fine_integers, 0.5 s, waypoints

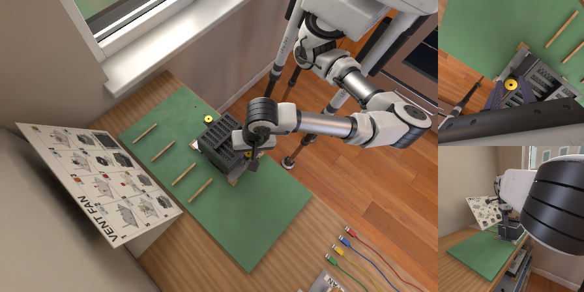R 637 83 952, -1 0 -100, 78 -62 0, 34. Base. Camera 896 201 1625, -29 -27 -92, -71 70 2
63659,8297,95187,-28299,-13599,95,3366,0,0,0

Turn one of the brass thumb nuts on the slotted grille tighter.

63095,8575,100047,-28302,-13593,94,7366,3,3,1
